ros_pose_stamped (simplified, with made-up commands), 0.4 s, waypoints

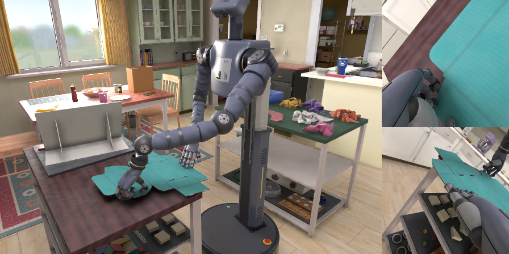R 290 -10 772, 17 19 -97, 64 72 26, 29, tips 56 104 74, 27 141 100, 4 154 101, -18 146 97, -39 121 88. L 674 211 846, -26 2 -97, -96 10 26, 30, tips 16 -16 107, 16 -78 107, 6 -43 74, -10 -40 66, -21 -39 60. Base. Camera 901 1135 1468, -44 -83 -34, -88 47 -2
right_pose: {position: {x: 0.2903, y: -0.0104, z: 0.7715}, orientation: {x: 0.350, y: 0.927, z: 0.122, w: 0.047}}
right_gripper: {position: 0.0286}
right_thumb: {thumb_x: 0.0560, thumb_y: 0.1040, thumb_z: 0.0742}
right_index: {index_x: 0.0267, index_y: 0.1410, index_z: 0.1001}
right_middle: {middle_x: 0.0045, middle_y: 0.1540, middle_z: 0.1010}
right_ring: {ring_x: -0.0177, ring_y: 0.1460, ring_z: 0.0966}
right_little: {little_x: -0.0394, little_y: 0.1208, little_z: 0.0880}
left_pose: {position: {x: 0.6737, y: 0.2108, z: 0.8455}, orientation: {x: 0.662, y: -0.738, z: -0.095, w: 0.088}}
left_gripper: {position: 0.0298}
left_thumb: {thumb_x: 0.0161, thumb_y: -0.0159, thumb_z: 0.1074}
left_index: {index_x: 0.0162, index_y: -0.0779, index_z: 0.1075}
left_middle: {middle_x: 0.0063, middle_y: -0.0434, middle_z: 0.0740}
left_ring: {ring_x: -0.0096, ring_y: -0.0402, ring_z: 0.0659}
left_little: {little_x: -0.0212, little_y: -0.0390, little_z: 0.0597}
base: {forward: 0.0000, left: 0.0000, turn_left: 0.000}

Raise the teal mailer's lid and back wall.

right_pose: {position: {x: 0.2905, y: -0.0106, z: 0.7714}, orientation: {x: 0.351, y: 0.928, z: 0.121, w: 0.046}}
right_gripper: {position: 0.0276}
right_thumb: {thumb_x: 0.0560, thumb_y: 0.1041, thumb_z: 0.0742}
right_index: {index_x: 0.0271, index_y: 0.1437, index_z: 0.0966}
right_middle: {middle_x: 0.0037, middle_y: 0.1523, middle_z: 0.1037}
right_ring: {ring_x: -0.0181, ring_y: 0.1459, ring_z: 0.0958}
right_little: {little_x: -0.0399, little_y: 0.1229, little_z: 0.0850}
left_pose: {position: {x: 0.6560, y: 0.2077, z: 0.8453}, orientation: {x: 0.662, y: -0.738, z: -0.095, w: 0.089}}
left_gripper: {position: 0.0296}
left_thumb: {thumb_x: 0.0160, thumb_y: -0.0157, thumb_z: 0.1074}
left_index: {index_x: 0.0161, index_y: -0.0772, index_z: 0.1076}
left_middle: {middle_x: 0.0064, middle_y: -0.0434, middle_z: 0.0742}
left_little: {little_x: -0.0210, little_y: -0.0390, little_z: 0.0598}
base: {forward: -0.0001, left: 0.0000, turn_left: 0.000}
